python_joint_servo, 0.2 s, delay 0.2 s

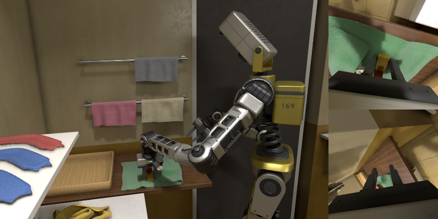R joints -6 5 -23 129 -8 -77 -75, 413 -110 94, 69 11 -71, -70 -11 -70, 34. L joints 34 42 -40 85 58 -80 -30, 489 262 21, 14 -19 -97, 82 58 0, 38. Torso joints 487. Base. Camera -9 1129 571, 42 -88 -23, -91 -42 -3
right.servo_j([-0.112, 0.096, -0.405, 2.246, -0.147, -1.349, -1.318])
right.gripper.move(0.034)
left.servo_j([0.598, 0.725, -0.696, 1.487, 1.016, -1.390, -0.527])
left.gripper.move(0.038)
torso.move(0.487)
base.move(0.000, 0.000, 0.000)

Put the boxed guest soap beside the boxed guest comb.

left.servo_j([0.651, 0.733, -0.703, 1.533, 1.015, -1.495, -0.474])
left.gripper.move(0.041)
